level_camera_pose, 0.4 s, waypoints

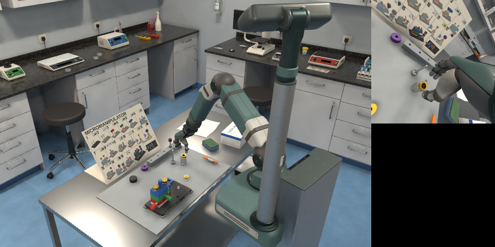R -17 1008 1520, 13 99 3, -63 6 77, 45, tips 15 17 124, 24 77 125, 6 77 125. Base. Camera 1125, 0 49 87, 100 0 0
R496752630513599503437506577045t500500500i500500500m500500500 B500500500

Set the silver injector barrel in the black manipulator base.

R497757632507600505443500582045
